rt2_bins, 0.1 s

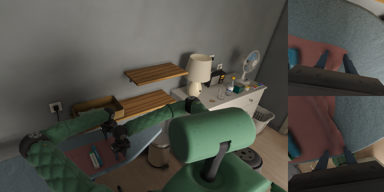R 633 31 3, 0 1 -100, 1 -100 -1, 46. L 830 29 4, 0 0 -100, 1 -100 0, 47. Base. Camera -119 344 975, 72 -45 -53, -50 -86 4

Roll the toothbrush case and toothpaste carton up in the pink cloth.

0 128 128 128 128 128 128 149 128 128 128 128 128 127 147 128 128 128
